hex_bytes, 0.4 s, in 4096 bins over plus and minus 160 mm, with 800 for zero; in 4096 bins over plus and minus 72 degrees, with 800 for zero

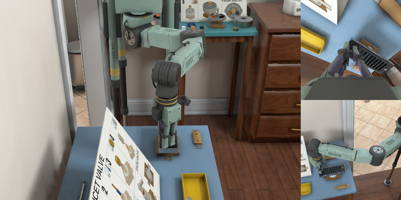R 42 765 1043, 0 100 0, -52 0 85, 8. Base. Camera 1674, -1 51 86, 100 1 0

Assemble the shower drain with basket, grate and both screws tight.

7E983E8007FF804D33FFE800800800
